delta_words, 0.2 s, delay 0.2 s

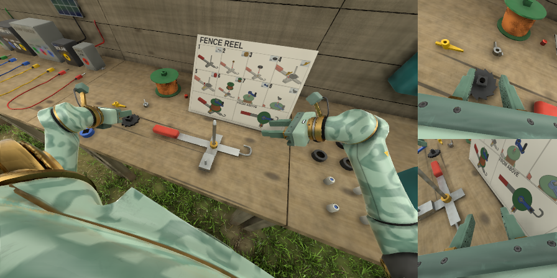R 210 365 318, -63 58 52, 64 0 77, 48. L -349 386 422, 13 59 79, 99 -1 -16, 44. Base. Camera 453, 0 80 60, 100 0 0

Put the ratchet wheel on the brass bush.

R right 0 L left 3 down 30 away 10 tipaway 0 B500500500
